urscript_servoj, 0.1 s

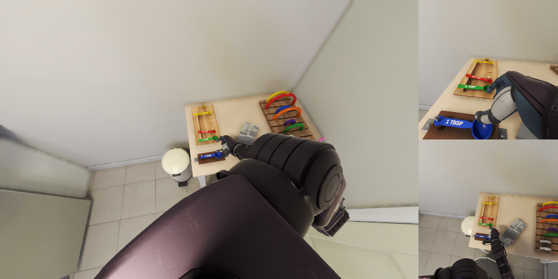R joints -41 21 11 115 15 -26 62, 305 -279 61, 43 42 -79, 72 -69 2, 29, tips 13 11 104, 13 68 106, 5 37 62, -8 34 54, -18 33 50. Torso joints 859. Base. Head -40 62. Camera 97 -43 703, 36 -31 -88, -65 -76 0
servoj([-0.7091, 0.3700, 0.1986, 2.0147, 0.2594, -0.4515, 1.0843])
rq_move(163)
set_thumb([0.013, 0.011, 0.104])
set_index([0.013, 0.068, 0.106])
set_middle([0.005, 0.037, 0.062])
set_ring([-0.008, 0.034, 0.054])
set_little([-0.018, 0.033, 0.050])
set_torso([0.859])
set_base([0.000, 0.000, 0.0000])
set_head([-0.7038, 1.0768])

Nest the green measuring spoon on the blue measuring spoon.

servoj([-0.6252, 0.6487, 0.0989, 1.9025, 0.4548, -0.4051, 1.0757])
rq_move(162)
set_thumb([0.013, 0.010, 0.104])
set_little([-0.017, 0.033, 0.050])
set_base([0.000, 0.000, -0.0002])
